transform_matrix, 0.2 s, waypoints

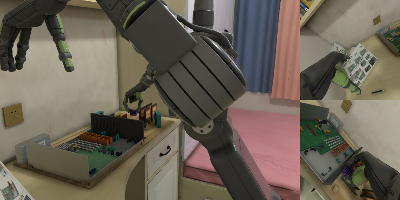R 365 -307 167, 0 0 -100, 99 13 0, 26, tips 16 26 124, 24 68 125, 6 68 125, -10 42 56, -22 41 51. L 284 429 474, 0 -2 -100, -100 0 0, 96, tips 15 12 123, 21 -106 124, 4 -106 125, -13 -107 122, -28 -104 102. Base. Camera -54 852 531, 27 -93 -25, -96 -28 -1
right matrix: -0.129 0.992 -0.005 0.365 0.992 0.129 -0.001 -0.307 0.000 -0.005 -1.000 0.167; gripper: 0.026; thumb: 0.016 0.026 0.124; index: 0.024 0.068 0.125; middle: 0.006 0.068 0.125; ring: -0.010 0.042 0.056; little: -0.022 0.041 0.051
left matrix: 0.002 -1.000 0.003 0.284 -1.000 -0.002 -0.015 0.429 0.015 -0.003 -1.000 0.474; gripper: 0.096; thumb: 0.015 0.012 0.123; index: 0.021 -0.106 0.124; middle: 0.004 -0.106 0.125; ring: -0.013 -0.107 0.122; little: -0.028 -0.104 0.102
base: 0.000 0.000 0.000

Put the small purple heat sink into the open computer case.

right matrix: -0.375 0.927 -0.002 0.388 0.927 0.375 0.009 -0.257 0.009 0.002 -1.000 0.161; gripper: 0.011; thumb: 0.017 0.053 0.115; index: 0.022 0.054 0.121; middle: 0.005 0.054 0.120; little: -0.021 0.041 0.051
left matrix: 0.002 -1.000 0.001 0.283 -1.000 -0.002 -0.017 0.429 0.017 -0.001 -1.000 0.474
